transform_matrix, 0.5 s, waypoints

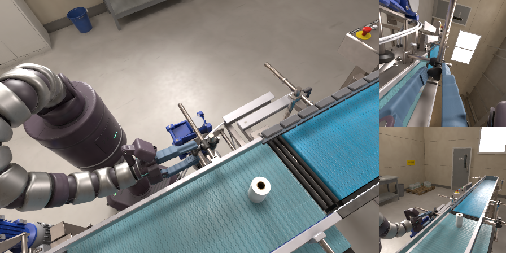R 550 -8 112, 75 66 -6, -22 33 92, 42. Camera 714 -309 774, -26 48 -84, 95 31 -12
matrix: -0.626 -0.223 0.747 0.550 0.672 0.332 0.662 -0.008 -0.396 0.916 -0.058 0.112; gripper: 0.042

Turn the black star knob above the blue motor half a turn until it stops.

matrix: -0.610 0.256 0.750 0.560 0.719 -0.219 0.660 -0.020 0.333 0.942 -0.051 0.112; gripper: 0.033
